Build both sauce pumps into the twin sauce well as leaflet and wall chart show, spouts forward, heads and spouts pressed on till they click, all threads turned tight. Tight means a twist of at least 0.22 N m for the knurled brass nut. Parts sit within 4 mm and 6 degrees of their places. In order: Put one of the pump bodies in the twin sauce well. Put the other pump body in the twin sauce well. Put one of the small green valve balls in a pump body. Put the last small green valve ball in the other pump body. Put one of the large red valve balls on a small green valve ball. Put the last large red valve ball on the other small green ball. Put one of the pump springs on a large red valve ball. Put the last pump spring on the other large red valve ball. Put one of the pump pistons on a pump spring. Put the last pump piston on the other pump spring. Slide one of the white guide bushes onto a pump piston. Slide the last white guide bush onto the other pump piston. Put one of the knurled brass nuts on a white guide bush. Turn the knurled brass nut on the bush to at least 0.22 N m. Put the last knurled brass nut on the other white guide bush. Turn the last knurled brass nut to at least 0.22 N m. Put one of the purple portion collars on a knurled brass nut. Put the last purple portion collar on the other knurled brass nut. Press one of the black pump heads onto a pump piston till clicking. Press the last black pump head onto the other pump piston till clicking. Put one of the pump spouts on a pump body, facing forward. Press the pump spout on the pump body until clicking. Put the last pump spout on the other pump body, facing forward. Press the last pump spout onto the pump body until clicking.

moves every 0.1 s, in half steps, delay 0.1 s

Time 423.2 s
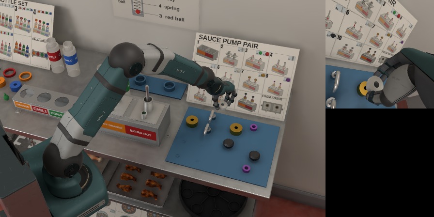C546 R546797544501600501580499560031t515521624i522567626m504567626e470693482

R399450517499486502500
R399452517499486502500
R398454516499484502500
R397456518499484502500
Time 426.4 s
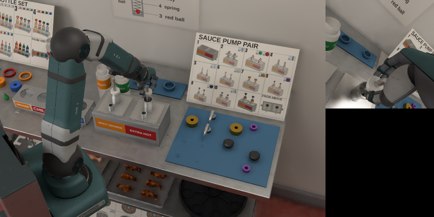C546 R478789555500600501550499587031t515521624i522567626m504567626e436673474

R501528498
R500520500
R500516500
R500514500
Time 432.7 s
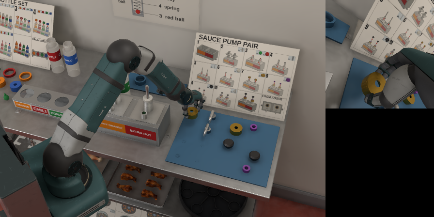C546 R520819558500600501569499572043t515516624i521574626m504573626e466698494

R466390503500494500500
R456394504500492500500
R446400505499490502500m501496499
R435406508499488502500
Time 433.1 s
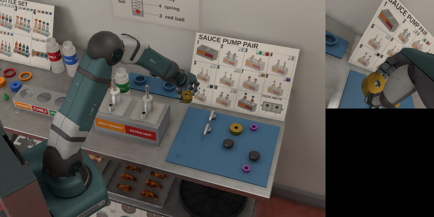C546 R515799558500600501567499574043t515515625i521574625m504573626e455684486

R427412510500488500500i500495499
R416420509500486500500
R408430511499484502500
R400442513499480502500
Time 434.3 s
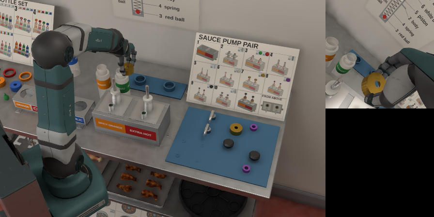C546 R457768565500600500532500595043t515515625i521574625m504573626e427669465

R447546508502488501500
R472548504
R486542504
R495524501
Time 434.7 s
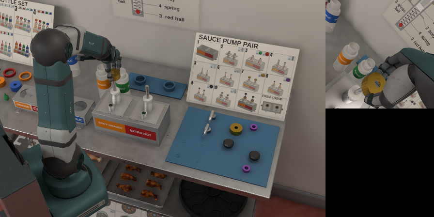C546 R446776567500600500523500597043t515515625i521574625m504573626e426670470

hold
R498500499
hold
R500500500
R501506498
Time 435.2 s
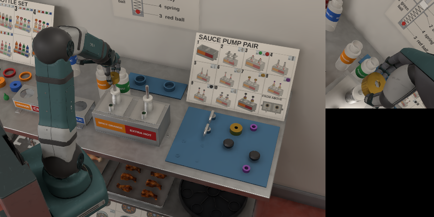C546 R445780567500600501523499597043t515515625i521574625m504573626e426671472

R503510499
R503512499
R502512501
R500516500
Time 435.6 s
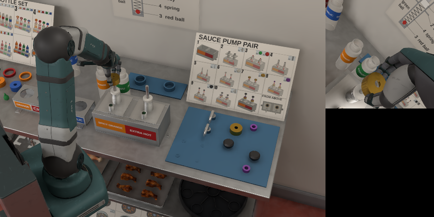C546 R445781567500600500523500597043t515515625i521574625m504573626e427671473

R500520500
R500530500
R500538500
R501538498
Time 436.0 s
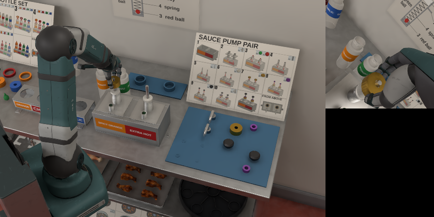C546 R445786567500600500523500597043t515515625i521574625m504573626e427672476

R501532498
R501524498
R500518500
R500514500
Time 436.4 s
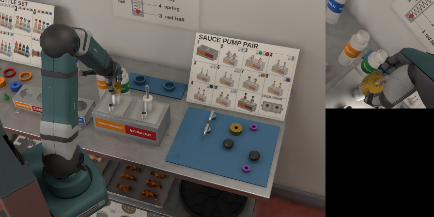C546 R445793567500600500523500597043t515515625i521574625m504573626e429674481

R500510500
hold
R500500500
hold
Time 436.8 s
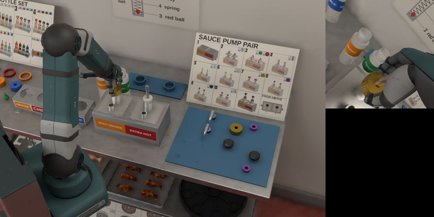C546 R445795567500600501523499597044t515514625i521574626m504573626e429675483

hold
R500502500t500505500i500497500m500498500
Rt500499500i500499500m500499500
Rt500498500i500502500m500502500
Rt500496500i500504500m500504500
Rt500491500i500512500m500512500
Ri500510500m500512500
Rt500497500
Rm500503500
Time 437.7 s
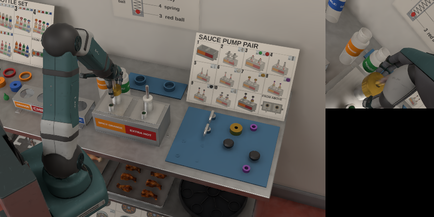C546 R445795567500600500523500597061t515507625i521584626m504583626e429675483

Rm500500499
hold
R501500505t500501500
R503502515
R485504526500496500500
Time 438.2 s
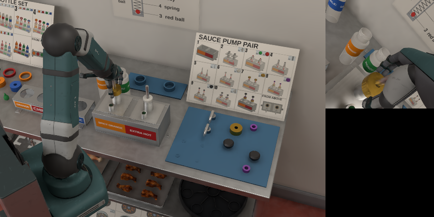C546 R445795567500600501523499597063t515508625i521585625m504585625e429675483

R453502533500488500500
R439500508500486500500
R451500457t502505500
R492500435500500500500t501502500
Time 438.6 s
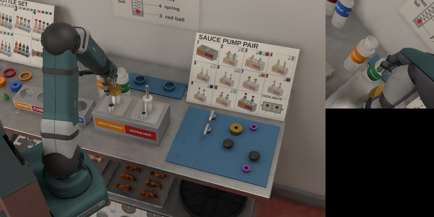C546 R438796572500600500517500599064t514507625i521586625m504585625e427677486

R540500459500512500500
R575502483500518500500
R589504475497522501500
R575500486500518500500i500499500m499495500
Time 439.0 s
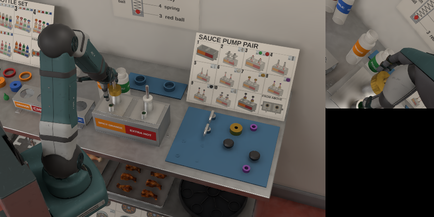C546 R443796564500600501522499598064t515509625i521586625m505590625e428674481

R549498536i499495500
R508500565500498500500
R464504546498488499500
R433500519500482500500m500501500
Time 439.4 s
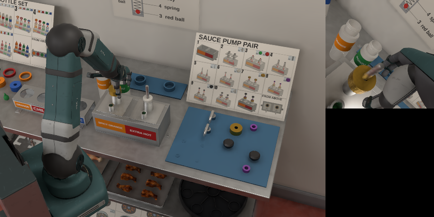C546 R452796568500600500529500596061t515509625i521585625m504585625e432676484

R419498520500480500500
R427500506500484500500t505505500
R450500459
R490498434502502501500t501502500
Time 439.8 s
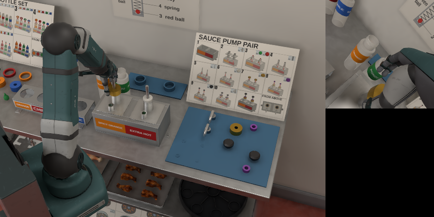C546 R438796572500600499517501599063t515507624i521585625m504585625e427677486

R539498458502512501500
R574502485500518500500t499499500
R589504475497522501500m499496500
R575500486500518500500m499495500
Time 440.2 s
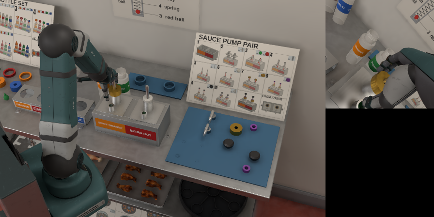C546 R443796564500600500522500598063t516509624i521586625m505589625e428674481

R550500534500508500500m500498500
R510502566498496499500
R464502546498488499500
R432498521501484498500m500501500
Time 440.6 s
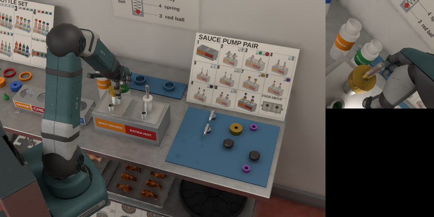C546 R452797568500600500528501596062t515508624i521585625m504585625e432677485

R418496521503482499500
R429500507502486501500t506505501
R450500459500492500500t505507501
R490498434500500500500t502503500
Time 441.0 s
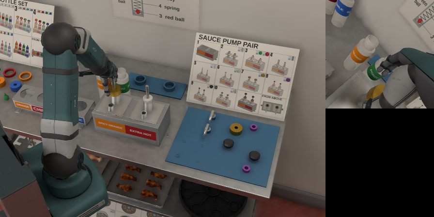C546 R439797572500600500517500599064t514506624i521585625m504585625e427677486

R539498458500512500500t499501500
R573502482499520502500t498499500
R587504474499522502500m499496500
R575500486500518500500m499495500
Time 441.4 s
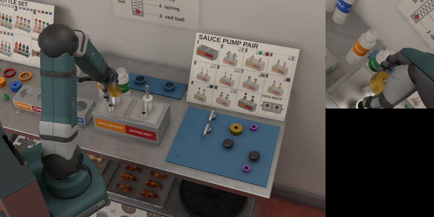C546 R443797564500600500523500597064t516509625i521586625m505589626e428674481

R550500537500508500500m500498500
R508502565498496499500
R462504545498488499500m500501500
R431498520501484498500
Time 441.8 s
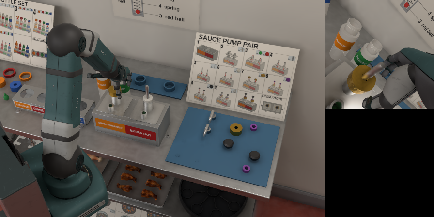C546 R452797568500600500529500596062t515508625i521585625m504585626e432677485

R418496521503482499500t504502500
R429498507502484501500t506505500
R450500459500490500500t505507500
R490500434500500500500t502503500
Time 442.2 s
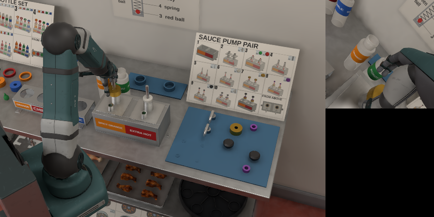C546 R439797572500600500517500599064t515506624i521585625m504586626e427677486

R539498458500512500500t499500500
R575502483499520502500
R589504475499522502500m499496499
R575500486500518500500m499495499
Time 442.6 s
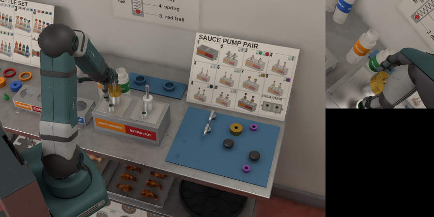C546 R443797563500600500522500597063t516509624i521586625m505589626e428675481

R549500536500508500500m500498500
R508502565498496499500
R464504546498488499500m500501500
R432498521500484500500
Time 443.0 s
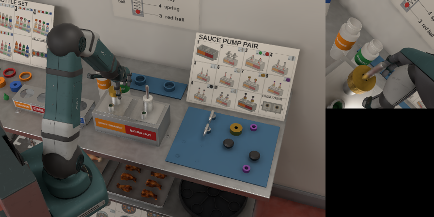C546 R452797568500600500528500596061t515509624i521585625m504585625e432677485

R418496521503482499500
R427498506502484501500t506505501
R450500459t505507500
R490500434502500501500t502503500
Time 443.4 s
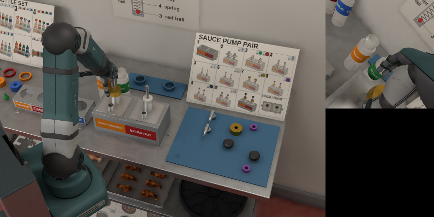C546 R439797572500600500517500599064t514506624i521585625m504586625e427677487

R540498459500512500500t500501500
R573502482499518502500t498499500
R589504475497522501500m499495500
R571500465500518500500
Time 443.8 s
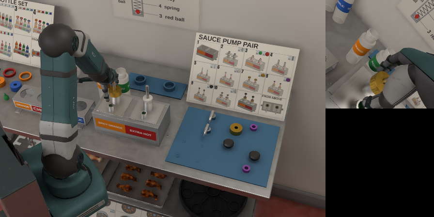C546 R443797563500600500522500597063t516509624i521586625m504589625e428675482

R540498475500510500500
Ri500496500
Ri500499500m500501500
hold
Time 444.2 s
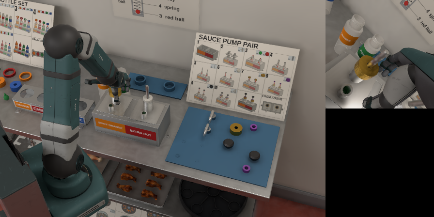C546 R452797559500600500530500595061t515509624i521585625m504585625e431674480

Ri500501500
hold
R503502499
hold
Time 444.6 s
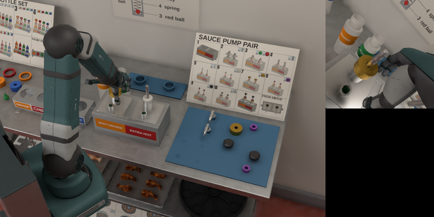C546 R452797559500600500530500595062t515509624i521585625m504585625e431674480

R501500498
hold
hold
R506500541
R507500576500496500500
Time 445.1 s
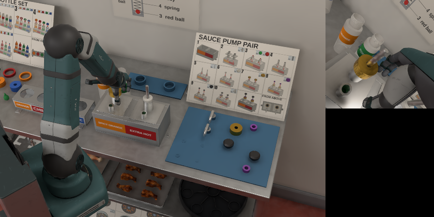C546 R452797559500600500530500595062t515509624i521585625m504585625e431674480

R478502566500490500500
R441500530500484500500
R418498517502482501500
R419498520502482501500t505503500
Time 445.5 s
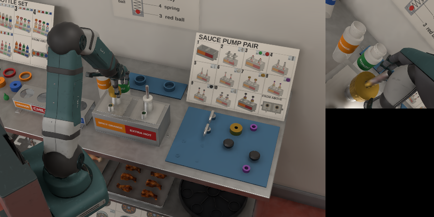C546 R448798570500600499524501597064t510506624i521585625m504586625e431677486

R439500485500488500500t506506501
R466500439
R515498439502506501500t501501500
R559500474502516501500t499500500
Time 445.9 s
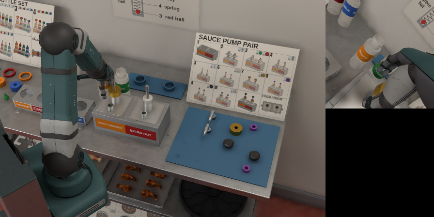C546 R436798566500600500516500599061t516509624i521585625m504586625e427675483

R584504484499522502500t499499500
R587502474497522501500m499493500
R563498507
R532500556500502500500i499495500m500499500
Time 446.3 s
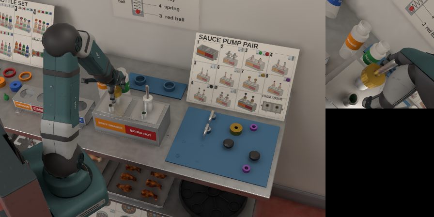C546 R449798561500600500528500596064t516508624i522589625m504586625e430675481

R485504561500492500500i500498500
R447502531500486500500i500499500
R424496515501482498500i500501500
R422498519503482499500t504503500
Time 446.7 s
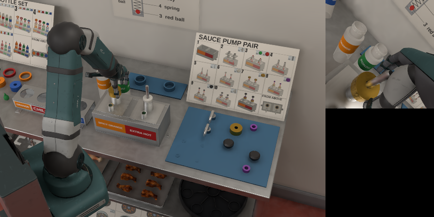C546 R448798570500600499525501597064t512505624i521585625m504585625e431677486

R439502485500488500500t504505500
R465502440
R514498441500506500500t500501500
R559498474502516501500
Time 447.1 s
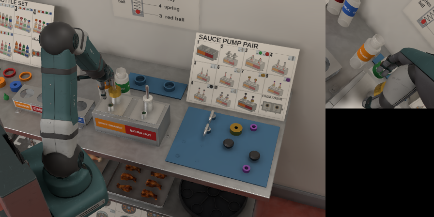C546 R436798566500600500516500599062t516509624i521585625m504585625e427675484

R584504484499522502500
R587502474499522502500m499494499
R565500508i499496500
R534500557500502500500m500499500
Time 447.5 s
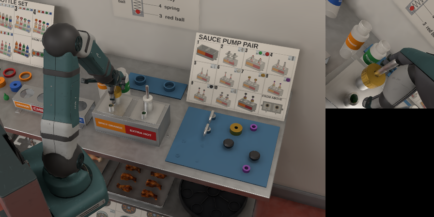C546 R449798561500600500528500596064t515509624i521589625m504586625e430675481

R485502561498492499500m500501500
R445500530500484500500
R422496514501482498500
R424498523501480498500t509502501
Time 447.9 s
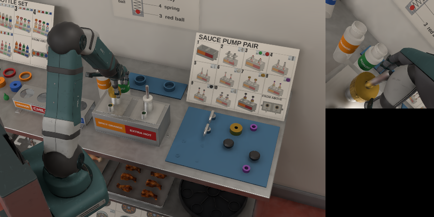C546 R448798570500600499524501597063t507507624i521585625m504585625e431677486

R460502509501480491500t509506501
R506502478500480484500t503502500i500494500m500495500
R528498463500480479500t500498500
R530500473498480480500
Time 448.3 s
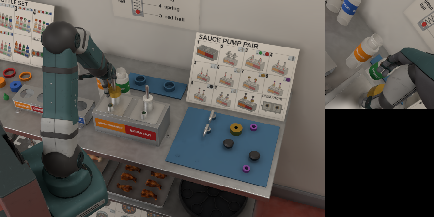C546 R440798570506600500510500599061t517508624i521584625m504585625e428677486

R518502490498486487500i500495500m500495500
R509502496499494495500i500495500m500495500
Rt499500500
Ri500496500m500495500
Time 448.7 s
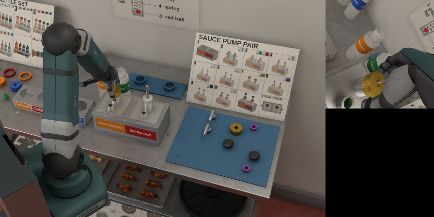C546 R445798567516599500500500600057t516505624i521577625m504578625e429676485

Ri500501500m500496500
Ri500501500m500496500
Rm500496500
Rt500504500i500498500m500499500
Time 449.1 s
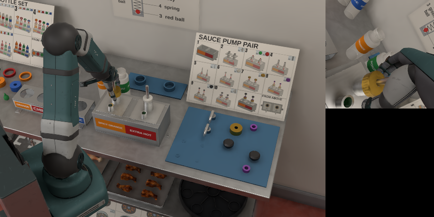C546 R445798567516599500500500600054t515506624i521577625m504573625e429676485

Rt501513500i500492499m500497499
R500500500500502500500t501524498i500485498m500494498
R501500498500508507500t502530495i499481496m500491497
R503498499500518512500
R503498499501522514500t503528493i499478494m500487497
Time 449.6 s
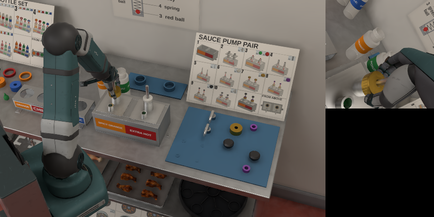C546 R445798567514599500503500600042t515516624i521573625m504572625e429676485

R505498499502524517500t504528493m500486497
R505498499503524515500t506528493
R506498497503524515500t508529493
R506500497503524515500
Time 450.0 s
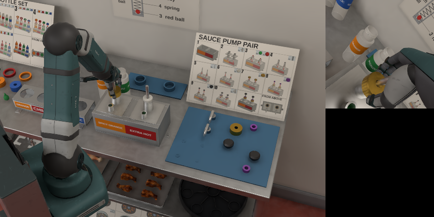C546 R445798567503600500518500598041t511515624i522571625m504571625e429676485

R506500497504522514500
R505498496504520514500t511530493
R506500494503516511500
R505500496500512507500t514530493
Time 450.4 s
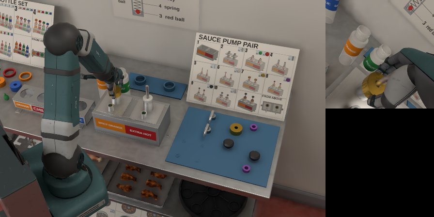C546 R445798567494600502532500595040t508515624i522571625m504571625e430676485

R505500496501506503500
Rt516530493
hold
Rt517530493
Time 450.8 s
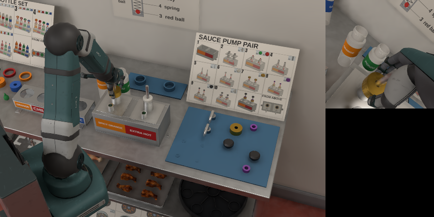C546 R445798567492600504535500594040t508515624i522571625m504571625e430676485

hold
Rt518530492
hold
Rt519531492
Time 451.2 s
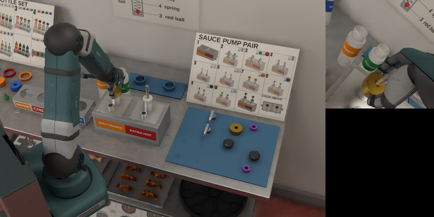C546 R445798567492600503535500594041t509515624i522571625m504571625e430676485

R498500499500500500500
hold
Rt520531492
hold
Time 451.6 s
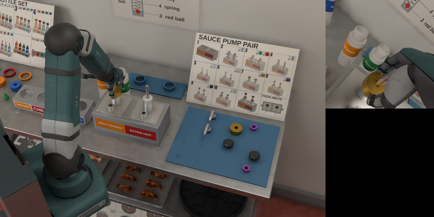C546 R445798567492600503534499594041t510515624i522571625m504571625e430676485

Rt513525495i498483496m500490497
Rt507510499i499494499m500496499
Rt500499500i500501500m500501500
Rt501497500i501503500m500503500
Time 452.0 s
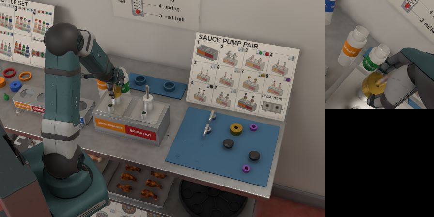C546 R445798567492600503534499594041t509515624i521571626m503571625e430676485

Rt501495500i501505500m500504500
Rt504490500i500513500m501513500
Rt505492500m501514499
Rt504497501i499508500m501509500
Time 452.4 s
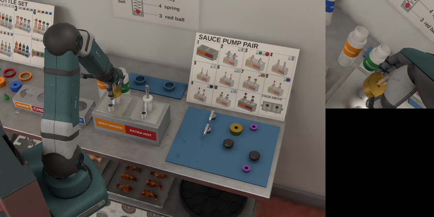C546 R444798567492600503535500594053t510510624i522578626m503577625e430676485

R503498499t503502501
hold
Rt501502500m500499500
R499500502
